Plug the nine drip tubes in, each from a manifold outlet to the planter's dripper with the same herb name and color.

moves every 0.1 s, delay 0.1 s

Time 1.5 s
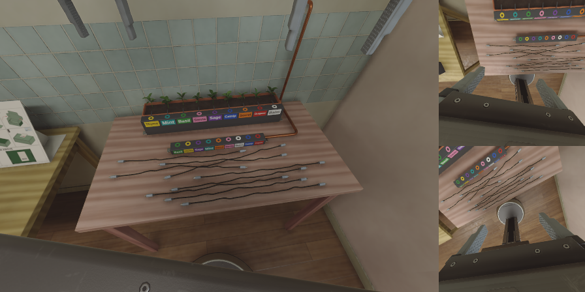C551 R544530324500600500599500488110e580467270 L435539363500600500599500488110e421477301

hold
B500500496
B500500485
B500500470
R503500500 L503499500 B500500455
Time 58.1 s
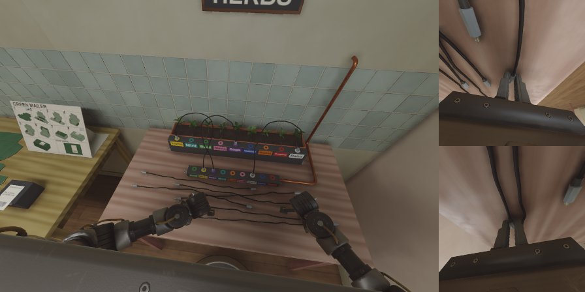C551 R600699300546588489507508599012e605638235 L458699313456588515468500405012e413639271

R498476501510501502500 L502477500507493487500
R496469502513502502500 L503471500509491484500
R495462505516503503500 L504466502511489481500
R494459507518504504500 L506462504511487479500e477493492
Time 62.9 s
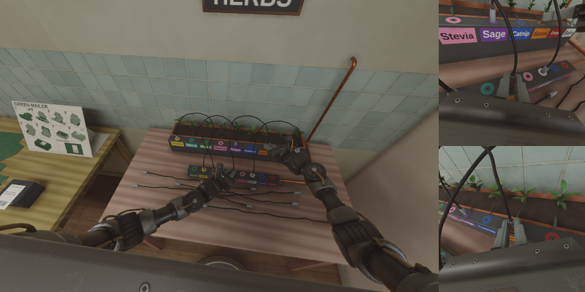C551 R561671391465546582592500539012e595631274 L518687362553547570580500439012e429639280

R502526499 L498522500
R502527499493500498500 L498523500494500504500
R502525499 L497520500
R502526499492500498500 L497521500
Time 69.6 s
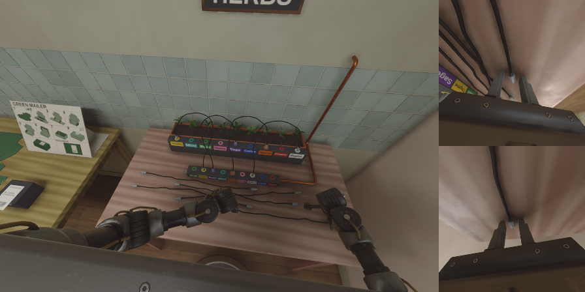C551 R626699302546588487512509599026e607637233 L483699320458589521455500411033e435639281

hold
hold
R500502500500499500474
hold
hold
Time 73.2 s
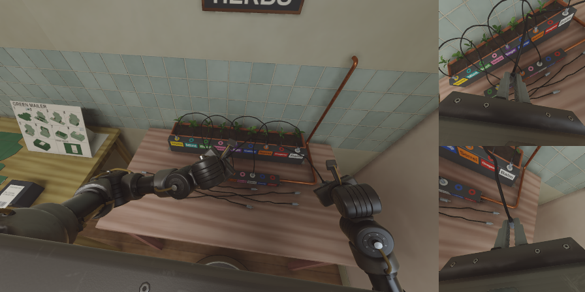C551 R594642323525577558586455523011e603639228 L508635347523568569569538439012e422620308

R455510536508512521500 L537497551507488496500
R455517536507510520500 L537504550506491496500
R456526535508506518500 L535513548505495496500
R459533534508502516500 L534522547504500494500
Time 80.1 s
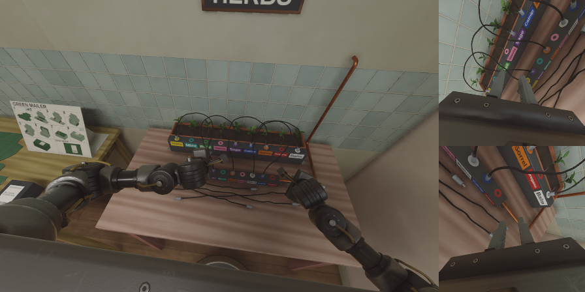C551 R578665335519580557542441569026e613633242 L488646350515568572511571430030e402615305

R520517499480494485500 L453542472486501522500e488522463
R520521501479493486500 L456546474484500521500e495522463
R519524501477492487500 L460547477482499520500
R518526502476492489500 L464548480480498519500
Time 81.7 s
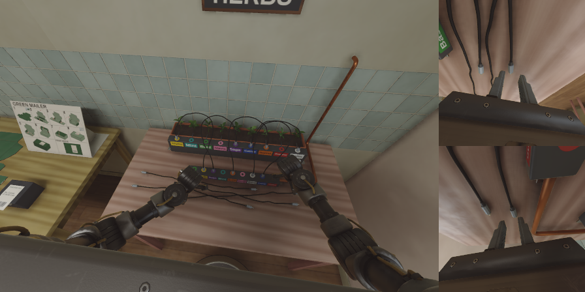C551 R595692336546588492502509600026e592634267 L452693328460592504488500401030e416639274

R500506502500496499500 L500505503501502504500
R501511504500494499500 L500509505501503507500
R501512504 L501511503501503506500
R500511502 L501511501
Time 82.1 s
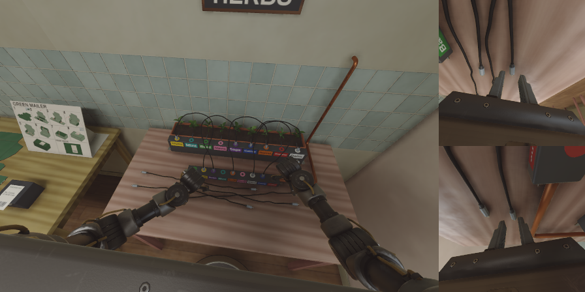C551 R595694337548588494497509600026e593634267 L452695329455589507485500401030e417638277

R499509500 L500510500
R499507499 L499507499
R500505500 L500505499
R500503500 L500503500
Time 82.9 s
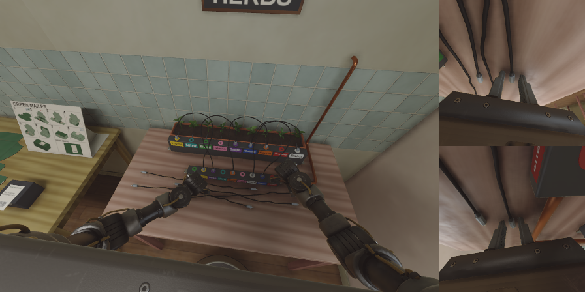C551 R595699337548588495496508600026e592634268 L452699329453588508484500401030e418638277

hold
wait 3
L500501500500500500470
hold
hold
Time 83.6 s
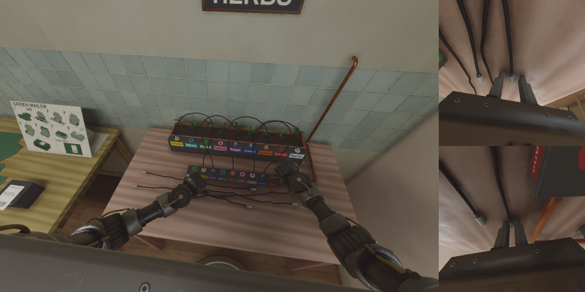C551 R595699337548588495496508600012e592634268 L452699329453588508484500401030e418638277

hold
hold
hold
hold
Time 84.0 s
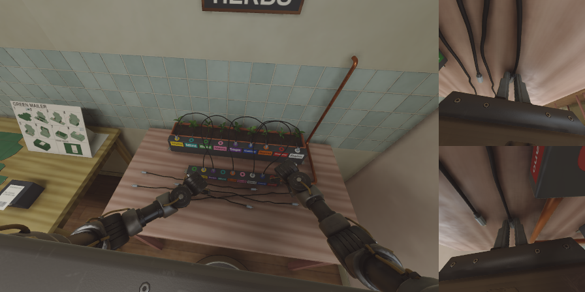C551 R595699337548588495496508600012e592634268 L452699329453588508484500401012e418638277

hold
R499493498503501502500 L499493499502498496500
R498483496506502503500 L500483497505496491500
R496471494511504504500 L501472495507494486500
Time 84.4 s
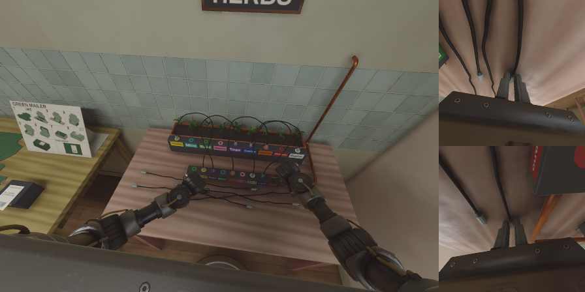C551 R594697336546589497497505600012e592634266 L452697328457590509486503401012e417638275

R493463492514505506500 L502464494508492483500e479500481
R492457491517507508500 L503457495510490481500e480500479
R490454492518508509500 L504453497512489479500e484501476
R488453493518510511500e504505474 L506451499513488478500e490502477
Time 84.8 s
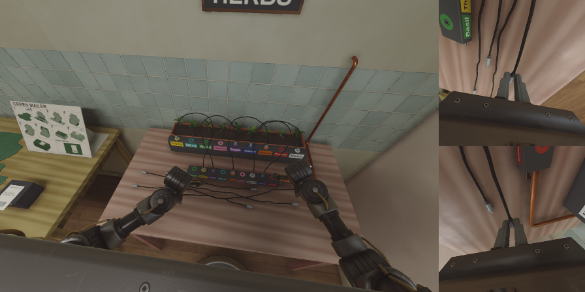C551 R591681333537592514506483598012e597637255 L453681327480596518501518402012e409639268

R485453494519510512500e499505479 L508451502513487478500e495502482
R483454495518511513500e493506483 L510452506512487479500
R480456497517512515500e488506489 L512453509513486480500
R477459501516513517500 L515455514513485481500
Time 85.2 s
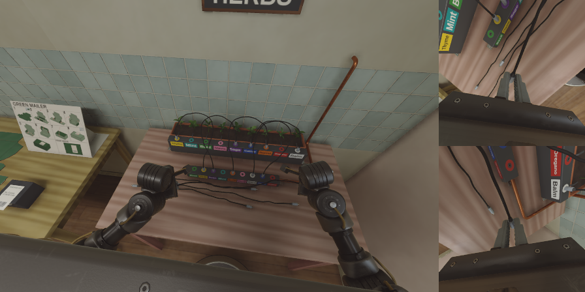C551 R585660331523591534526461588012e596640245 L457660328506594535528532409012e407640259

R474462503516515518500 L517457520513485482500
R472467505514516519500 L520461524512485485500
R470473507513515520500 L522466527512486487500
R469479510511515520500 L523472531511487489500
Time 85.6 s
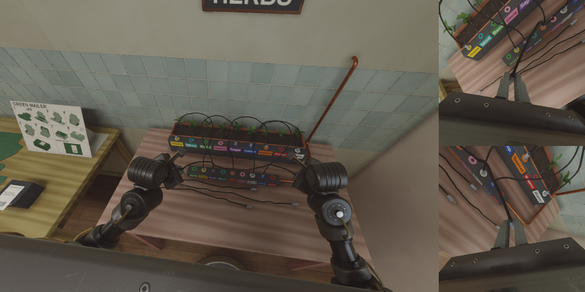C551 R573645332508586550556454569012e589642244 L464642337517582555555538426012e408640263

R469486511509515519500 L523478532510488491500
R469492513507515518500 L524484534509489493500
R470497514506514517500 L524489536508491494500
R469503516506515517500 L526494539507492495500
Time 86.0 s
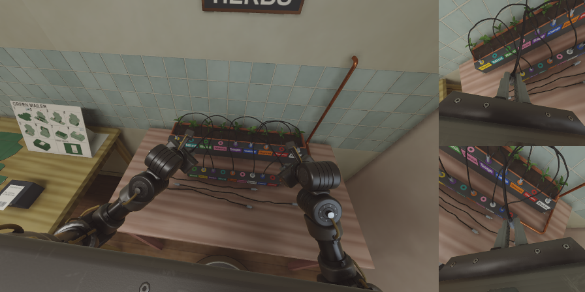C551 R560639337498580560581466548012e581643246 L474633351515571569572540443012e409635278

R467509517506515518500 L528499542506493497500
R467515519505514517500 L529505544506495498500
R466520520504513516500 L529511545505497497500
R467528521505511514500 L528518547504501495500
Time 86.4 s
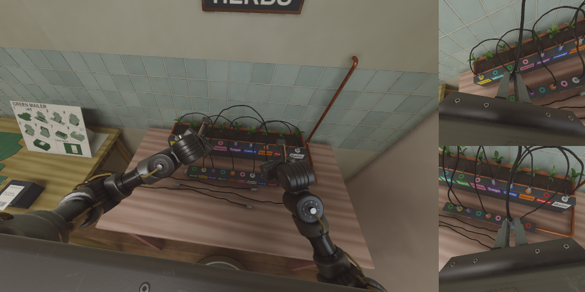C551 R546644345493574567596486526012e582643248 L486633370511563577579542454012e410623299

R468535521506509513500 L529525547503504494500
R473540520508504510500 L526531543502508491500
R476543518509499508500 L522535537500512487500
R483542513511493505500e495505485 L515537525498514483500
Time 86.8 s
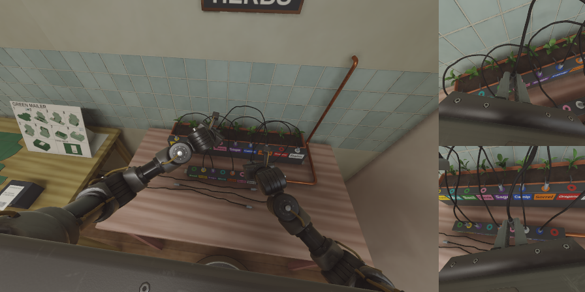C551 R533660354487565575599501516012e585641253 L497644389524559577579534449012e420623303

R490538509511489503500 L510535516497515481500
R497532506510488501500 L506530509496514482500
R501524503509488501500 L504524504495512484500
R502518501508490500500 L501517500496509487500
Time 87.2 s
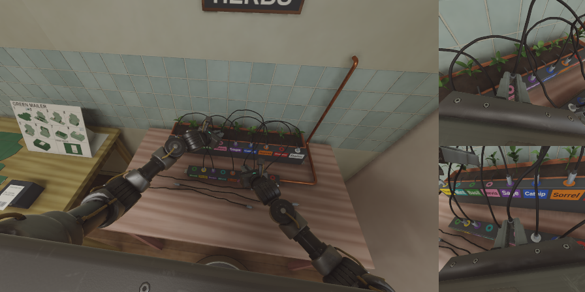C551 R529674358473553581595502530012e586642249 L502658396554551567573511433012e424626300

R502512500506492500500 L499511499497507491500
R501509499 L499509499
R501507499 L499508500500501499500
R500505500 L500505500
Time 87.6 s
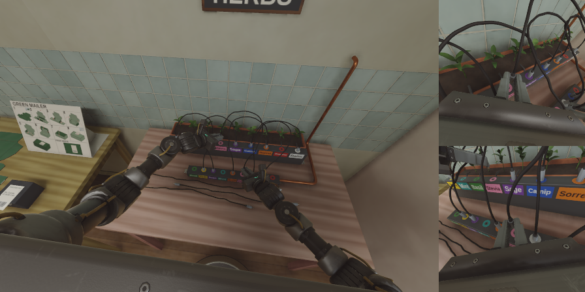C551 R530680358466547581592500539012e590641249 L502663396565547560568501427012e423625302

L500502499500500500500
hold
hold
R500499500500499500500 L500500500
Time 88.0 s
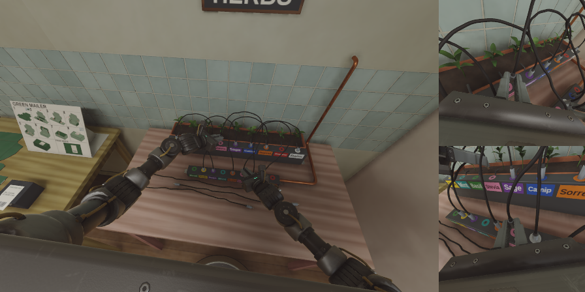C551 R529680358466547581592500539012e589641249 L502664396565547560568501427012e424626301

hold
R501500500
hold
R500500499
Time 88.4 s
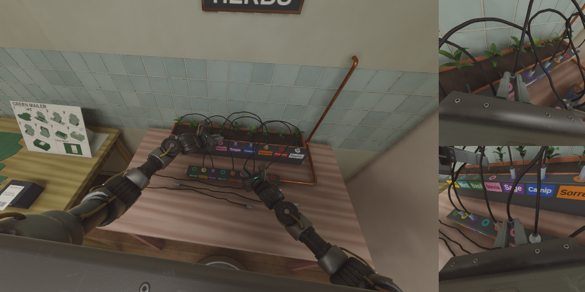C551 R530680358465547581592500540012e590641249 L502664396565547560568501427012e424626301

R499501499 L500500500
R499506500 L499506501
R500512501 L499513501
R500512501 L500513500500500499500
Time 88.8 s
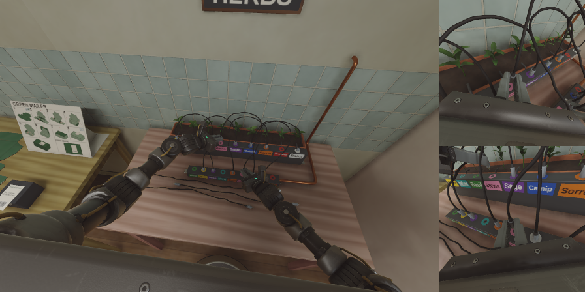C551 R529682358465547581592500540012e589641249 L502666397565547560568501427012e424626301

R500509500 L500510500
R500507499 L499507500
R500506499 L500506500499500501500
R500506500499500500500 L500507500
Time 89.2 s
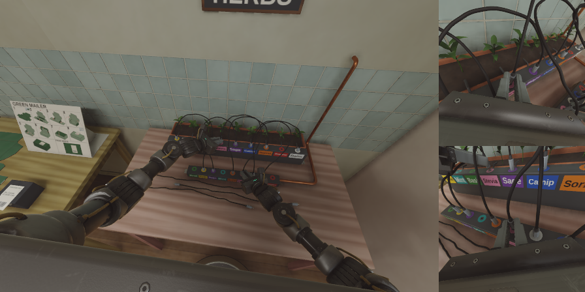C551 R529686358465547581592500540012e588641249 L502670397565547560568500427012e426626301

R501508500498500499500 L499508500498500501500
R501510500 L499511500
R501512499497500499500 L499513500498500502500
R502514499496500499500 L499515500
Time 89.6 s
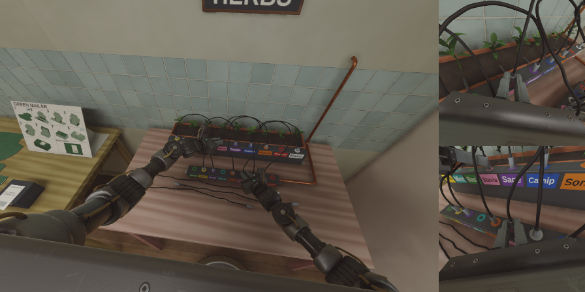C551 R530687359465546581592500540012e587641251 L502671398565547560568500427012e427626303

R502516499495500498500 L498517500496500503500
R502518499 L498519501
R502519499 L498521501
R502518499495500498500 L498520500496499504500
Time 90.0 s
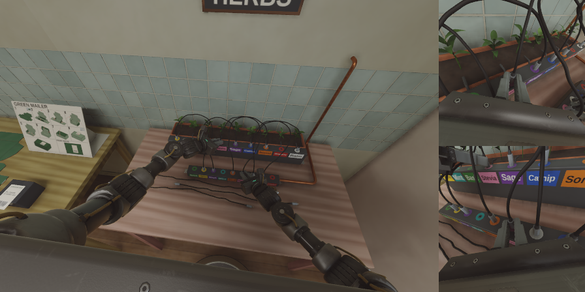C551 R530689360465547581592500540012e587642252 L502672398565547560568500426012e428625304

R502520499 L498522500
R503521499494500497500 L498523500495500504500
R503522499 L498524500
hold
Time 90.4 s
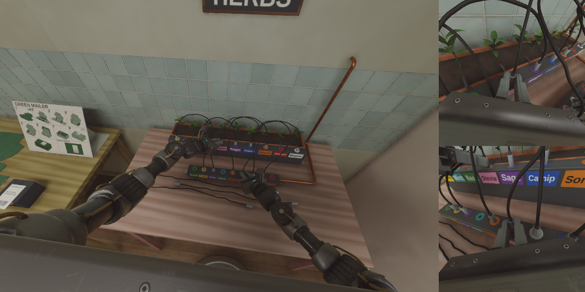C551 R530689361465546581592500539012e587642253 L502672399565547560568500427012e428625305

hold
hold
R502517499495500498500 L498519500496500503500
R502511499496500499500 L499513500497500502500
R501506499498500499500 L499507500498500501500
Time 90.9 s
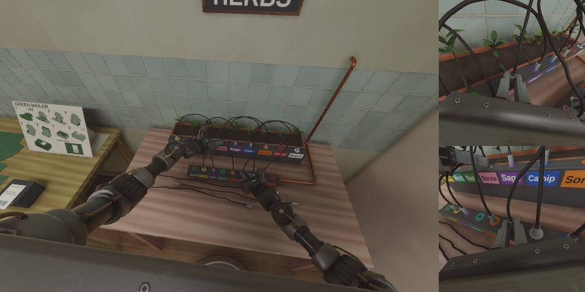C551 R530689361465546582592500539012e586642253 L502672399565546560568500427012e428626305

R501501499500499499500 L500502500500500501500
R500499499 L500500500500500500500
R500498499500500500500 L500498500
hold
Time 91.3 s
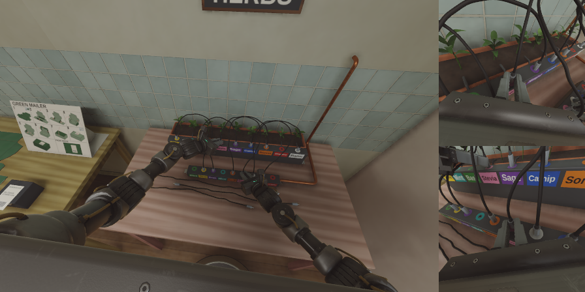C551 R530688358465546581592499540012e587641249 L502672396565546560568500427012e427626301

hold
R500498499501500500521 L500498500501500500515
hold
hold
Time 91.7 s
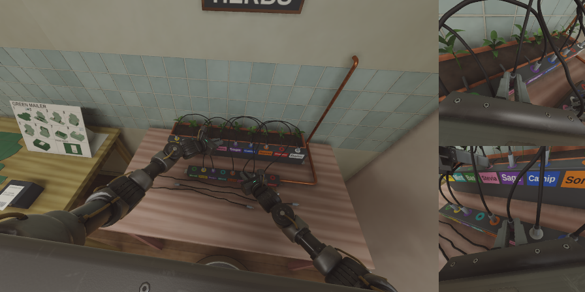C551 R529688358465546582592499540012e587642249 L502672396565547560568500427014e426626301

hold
hold
hold
R500500500 L500500500
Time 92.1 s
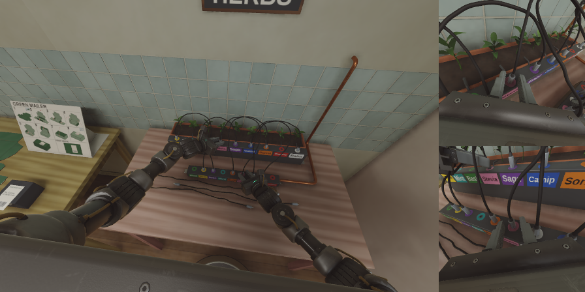C551 R529688358465546582592499540033e587642249 L502671397565546560568500427027e426626301

R500497498500500498500 L499493498502500502500
R501492495500500496500 L497483495505499504500
R501486490500500493500 L494470492509499508500
R501481485501499490500 L491458490512499511500
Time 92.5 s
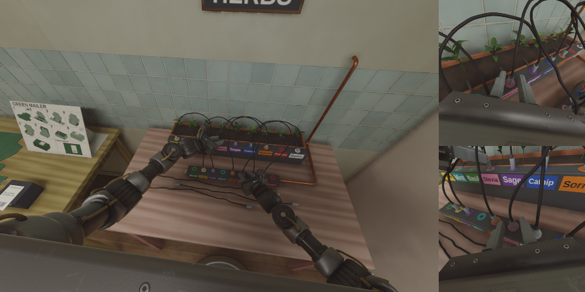C551 R530685356467547582592495540033e588642248 L501666395562546563568507427027e424627299

R501478482501499488500e511499491 L486452487514498515500
R501475481500498486500e510499492 L482449484514497518500
R501474479499497485500e508499492 L476451481513497520500
R501476478499496485500 L470455479512497523500
